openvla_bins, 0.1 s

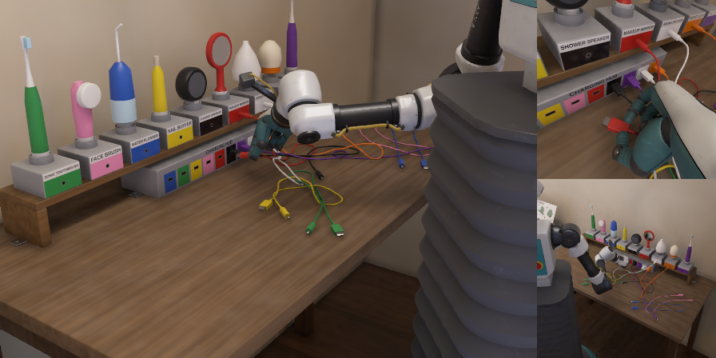R -37 -46 1399, -43 83 35, 1 -38 92, 6, tips 19 31 108, 19 58 110, 7 45 62, -10 43 55, -22 42 51. Base. Camera 533, -1 -93 -38

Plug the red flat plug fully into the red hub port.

128 127 129 129 148 135 0 128 130 126 128 126 126 128 128 128 128 128 128 128 128 128 128 128 128
